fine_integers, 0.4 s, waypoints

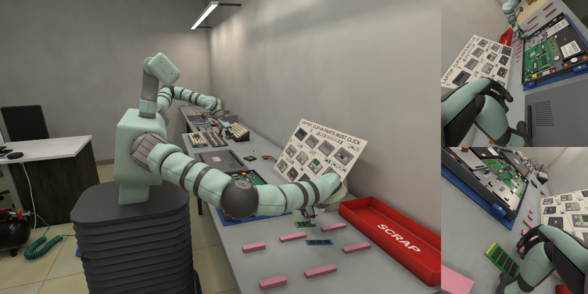R 573 -327 18, -1 0 -100, 19 98 0, 32, tips 13 8 93, 13 68 92, 5 37 62. L 448 253 163, 1 1 -100, -57 82 0, 25, tips 13 -13 90, 13 -65 92, 6 -37 62. Base. Camera 127 -943 534, 22 92 -32, 97 -25 -3
57311,-32744,1751,-3029,-31215,27,3161,1331,805,9327,1300,6797,9161,503,3654,6216,44767,25256,16272,-9344,29913,52,2523,1331,-1302,9023,1323,-6505,9155,553,-3665,6181,0,0,0

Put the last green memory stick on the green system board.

57255,-32692,319,-3165,-31195,27,2035,1330,1752,8985,1410,5858,9009,503,3654,6116,44767,25271,16262,-9342,29911,57,2574,1326,-1298,9020,1323,-6507,9199,554,-3666,6192,7,2,4
